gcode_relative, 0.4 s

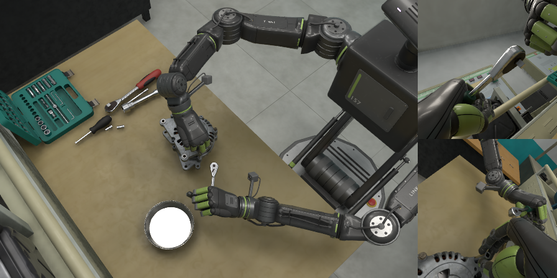R 526 -271 894, 2 -1 -100, 13 99 0, 3, tips 15 39 123, 23 58 125, 6 55 125, -10 41 58, -21 40 53. L 665 -146 913, 74 -58 -34, -22 28 -94, 0, tips 26 -67 106, 21 -44 62, 5 -40 64, -10 -36 59, -18 -33 50. Camera 855 181 1968, -30 -37 -88, -76 65 -1

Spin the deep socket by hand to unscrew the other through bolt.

T1 G91 G1 X0.8 Y0.1 Z0.0 A-0.1 B0.5 C36.9 S0.0
T1 M100 (ring) 0.1 0.6 -1.4
T1 M100 (little) -0.4 1.0 -0.8
T2 G91 G1 X0.7 Y0.6 Z-0.4
